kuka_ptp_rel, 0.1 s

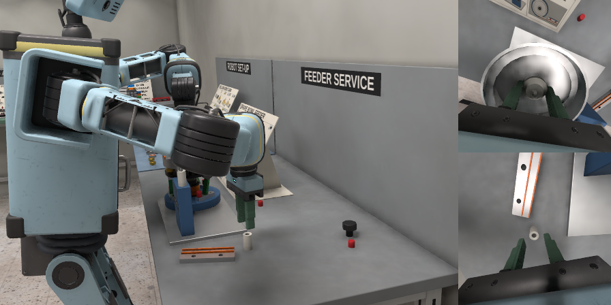R joints 82 52 -94 119 -106 81 -120, 359 -225 75, -1 0 -100, -15 99 0, 37. L joints 109 32 -108 132 90 -75 -72, 281 107 169, -1 0 -100, 15 -99 0, 46. Torso joints 516. Base. Camera 101 -1165 494, 23 94 -24, 97 -25 -6

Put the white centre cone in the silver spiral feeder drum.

R: PTP_REL {A1 -0.36, A2 -0.09, A3 -0.18, A4 -0.36, A5 -0.38, A6 -0.36, A7 -0.16}
L: GRIP(57.8)
